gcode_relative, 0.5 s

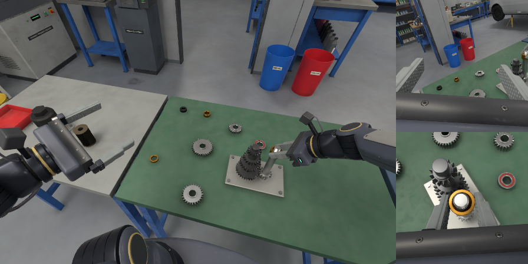R 473 -133 180, 28 58 -76, 90 -43 0, 35. L 277 278 393, 89 -45 -7, -45 -84 -30, 110. Base. Camera 46 20 700, 64 17 -75, 26 -97 0

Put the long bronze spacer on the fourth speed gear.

T1 G91 G1 X0.0 Y0.1 Z-84.5 A0.0 B0.0 C0.0 S0.0
T2 G91 G1 X0.4 Y0.1 Z-0.1
